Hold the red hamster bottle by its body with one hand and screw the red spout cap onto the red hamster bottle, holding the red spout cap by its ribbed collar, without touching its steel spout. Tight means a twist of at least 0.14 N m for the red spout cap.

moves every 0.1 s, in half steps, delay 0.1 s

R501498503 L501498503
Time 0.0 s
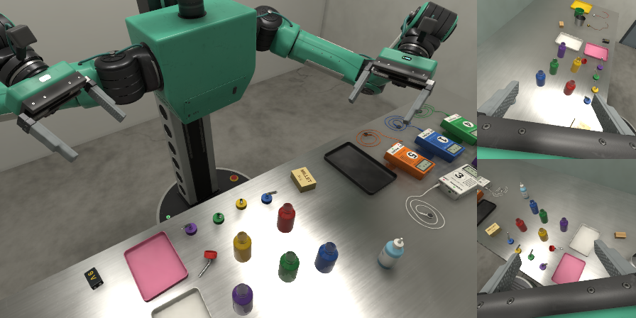C545 R438586345569565469464493407110e326600388 L570600380446559440427502568110e607634477

R501494503 L501494503
R498484504e501486498 L498484504e500486500
R498470504e500470500 L498472504e500472500
R500458504e502462496 L500460504e499462497
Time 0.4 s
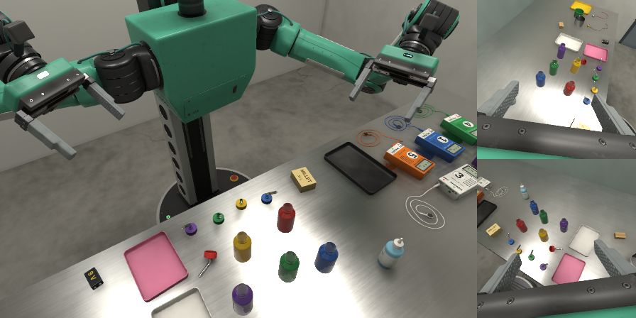C545 R438583345569565469464493407110e326599387 L569598380446559440427502568110e607633477

R500450504e505460489 L501450503e500456496
R501450503e504456491 L501450503e500454496
R499454502e502458494 L499454502e501458498
R499460502e502462496 L498460504e500462500
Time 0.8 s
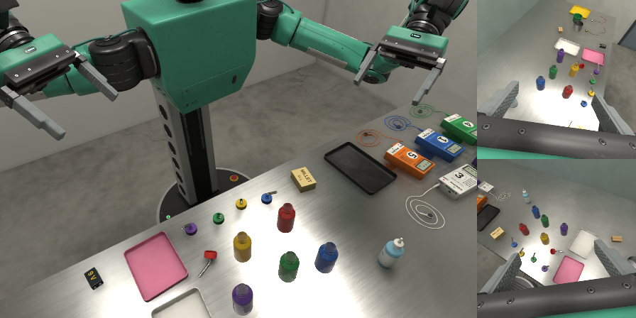C545 R438573345569565469464493407110e326589386 L570588380446559440427502568110e608623476

R500462504e501462498 L500460504e500462500
R500460504e502460496 L501460503e498462499
R498456504e502458496 L501458503e498460499
R499456502e501456498 L499458502e500458500
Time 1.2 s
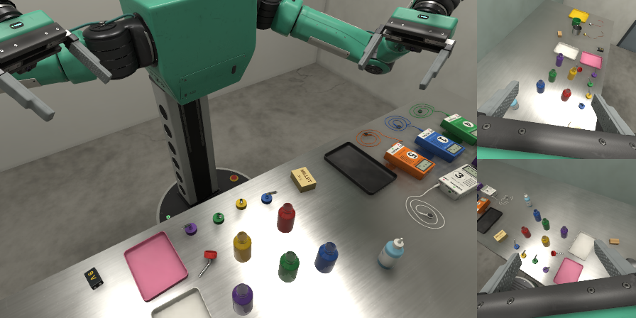C545 R438564346569565469464493407110e326581386 L570579380446559440427502568110e608614476

R501458503e501458498 L498458504e500460500
R500458504e502458496 L500458504e499462497
R500460504e501460498 L500460504e498462499
R499468502e498458506 L501468503e498466504
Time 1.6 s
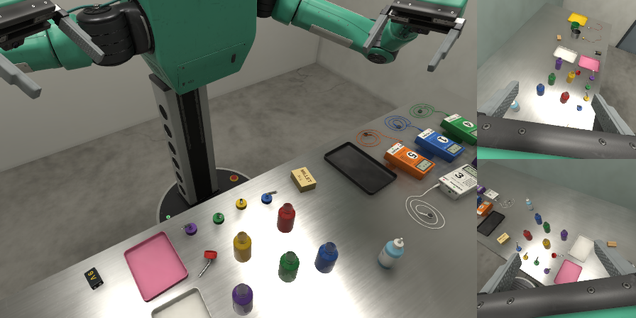C545 R438555346569565469464493407110e326572386 L570570380446559440427502568110e608605476

R499480502e497470507 L501480503e498478504
hold
R500496504
R501496503
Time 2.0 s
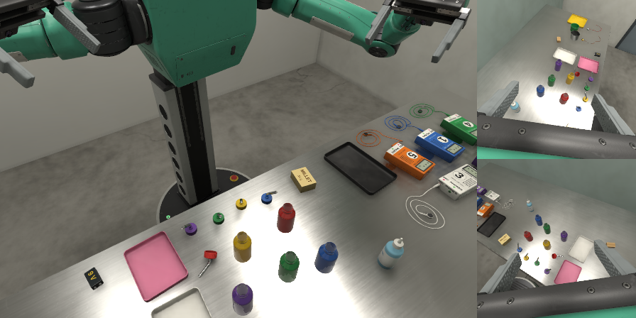C545 R438552346569565469464493407110e326566388 L570567380446559440427502568110e607600477

hold
L498498504
R504508502506502501496 L495508502499502502500
R513534499519506502500 L490528498498506504500
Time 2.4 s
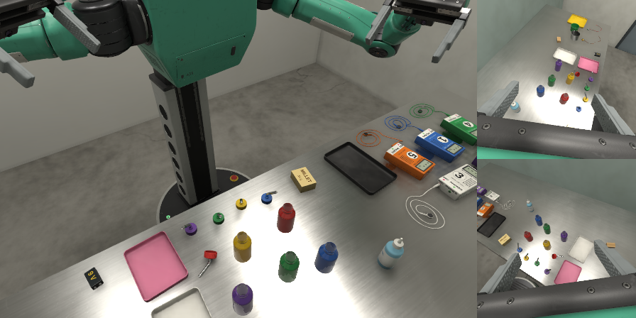C545 R438552345569566469464493407110e326566387 L569567380446559440427502569110e607600477

R527562494532510503494 L485550494498510506494
R538586488545514506500 L481568489498512506500
R541600485553516510493 L477580488497514507490
R541606485554518512500 L475586487494516508500
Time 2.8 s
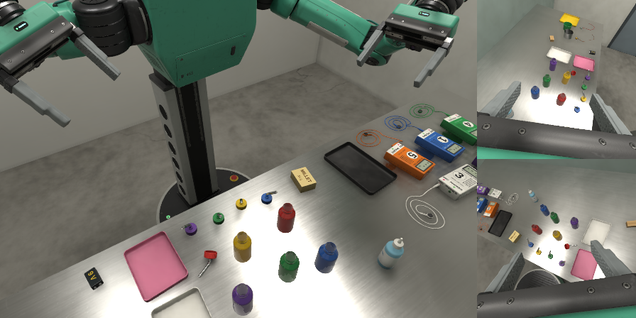C545 R444568343565575483456518412093e328564383 L566579378439556444433500574100e605608478

R540606487552522516494 L473588486494516508496
R542606488551524518500 L473588486496516509500
R540604487550524520493 L472590488496518509496
R541604485549524523500 L472592488496518509500
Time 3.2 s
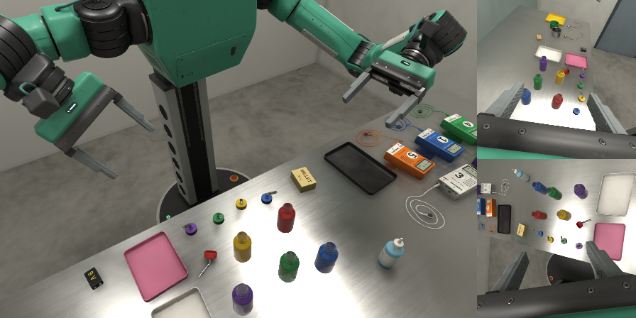C545 R454592339555583506440544434080e337565368 L560599374428549451443499582092e599620480

R541604485545524526493 L473590486493516510496
R541602485544524530500e576544430 L475590487493514510500e458550491
R540598487541524531494 L472590488496516509496e458544486
R539596486539524532500 L472588488496516509500e460536483
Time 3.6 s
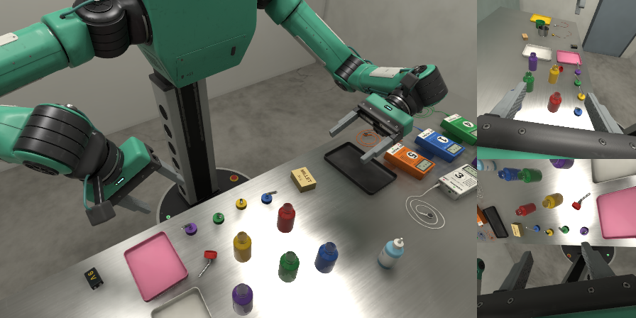C545 R463616335540587529420549465067e351574352 L554620371419542459454498589084e590632479

R539596486536524533494 L474588489493516510496
R539592486533522536500 L474590489493516510500
R536594487532522538495 L474590489494514508497
R535594489529520539500 L474588489494512508500
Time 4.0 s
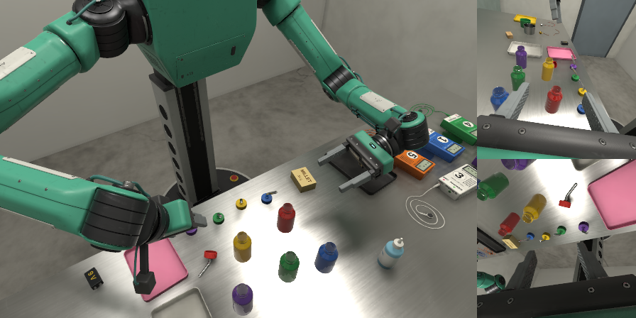C545 R471638331525584548406532492056e369584341 L548640368411533468466499594077e581639476

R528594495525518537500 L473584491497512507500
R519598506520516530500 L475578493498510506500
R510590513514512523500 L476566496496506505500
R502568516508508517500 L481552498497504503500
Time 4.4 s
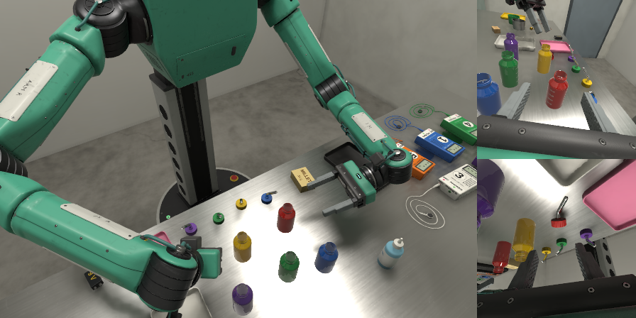C545 R476660330511578562401507509056e387595336 L542659365407527475474499596077e574644471

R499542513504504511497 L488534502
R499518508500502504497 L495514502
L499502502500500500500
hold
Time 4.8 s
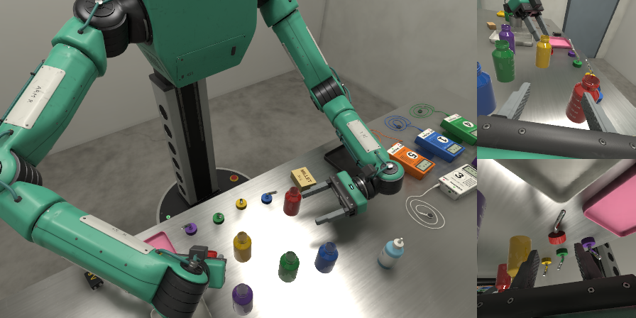C545 R476668332508577564401500512053e392600336 L540665365406526476475500597077e571645469

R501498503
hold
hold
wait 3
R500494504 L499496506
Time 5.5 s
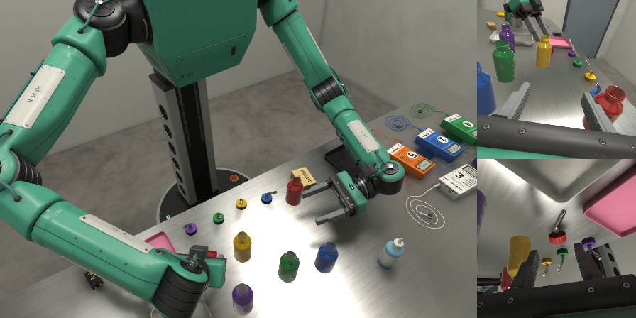C545 R477668332508577564401500512053e391600336 L540665365406526476475500597077e571645469

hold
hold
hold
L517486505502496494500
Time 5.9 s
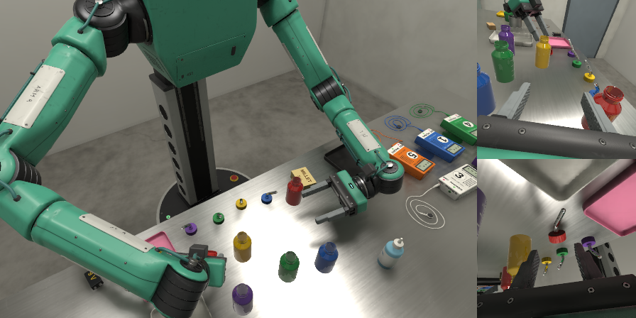C545 R477667332508577564401500512053e391600336 L540665365406526476475500597077e571645469

L536472511506490487500
L545462526508484482500
L540464539512480477500e537492560
L519476558514478473500
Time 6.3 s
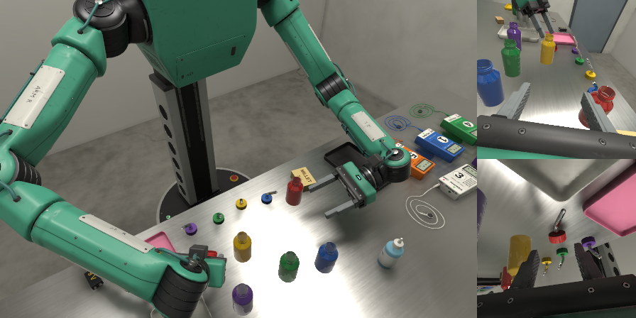C545 R477668332508577564401500512053e391600336 L546660367411535471468499595077e576643475

L493492571512478472500
L481500575511478474500
L479502569510480476500
L483502556508484482500
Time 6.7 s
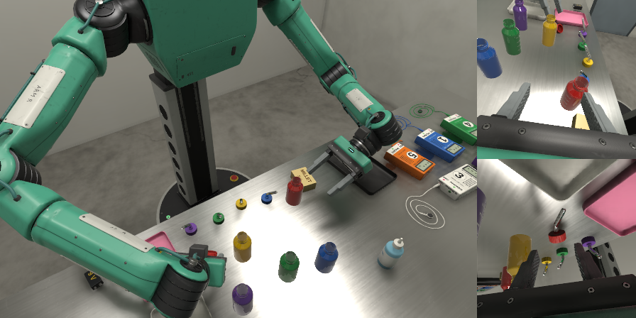C545 R477667332508577564401500512053e391600336 L547657381427555460452499588077e583643495

L489500541507488488500
L495500522
hold
hold
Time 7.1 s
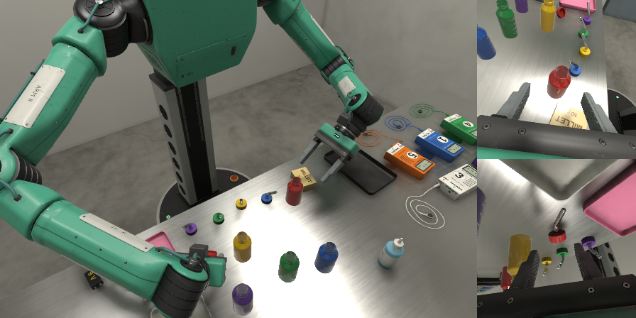C545 R477667332508577564401500512053e391600336 L544657390437564457444500583077e585641505

L499498502
R498500504 L497500503498500499494
R499512513 L487514499
R499524522500500500496 L477530492500500500491
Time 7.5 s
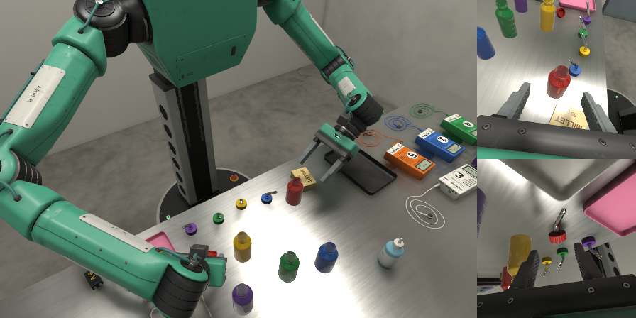C545 R477668332508577564401500512053e391600336 L544658390437564457444500583073e585641505

R500528524 L466540488e475524483
R500528524500502500500 L463544484500500500497e470526483
R499526523 L465540485e475520483
R499524522500500500497 L471530487e481514483
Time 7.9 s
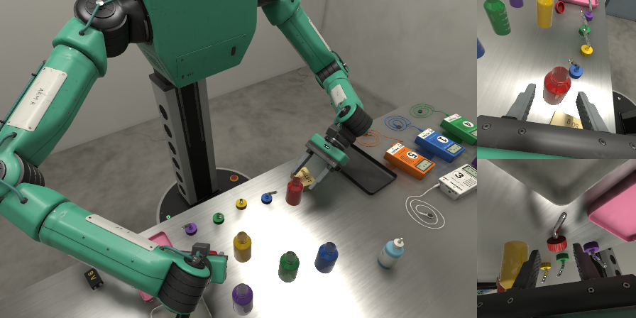C545 R477674337508577564401500513049e391603337 L537666387436564457444500583061e580646503

R502522520500500500500 L477524488e483514484
R503518519 L481520489
R501510513 L489510495
L496500500
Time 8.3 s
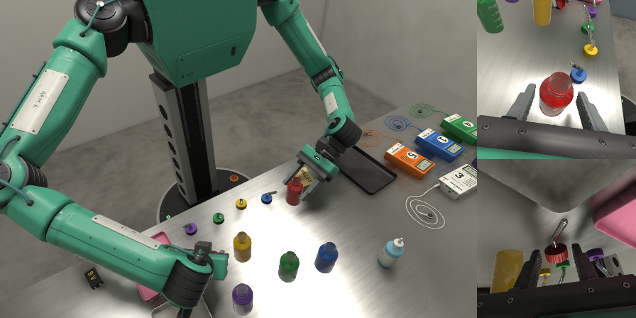C545 R477679341508577564401500513046e391605338 L532672384436564457444500583061e576649500

L499498502
R501498503500500500460 L499498502500500500460
R501498503500500500460 L501498503500500500460
R499498502500500500460 L501498503500500500460
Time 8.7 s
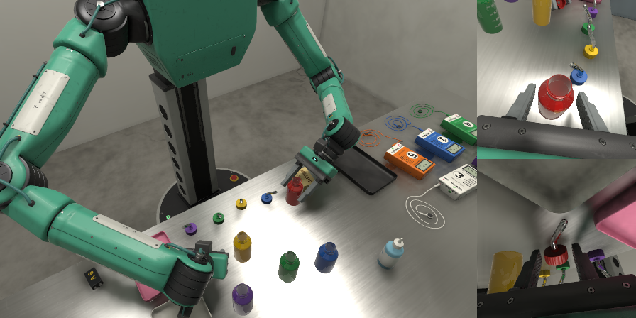C545 R477680341508577564401500513045e391605338 L531673384436564457444500583060e576649499

R499496502500500500490 L501498503500500500460
R499496502500500500490 L499498502500500500490
R501498503500500500490 L499498502500500500490
L499498502500500500490
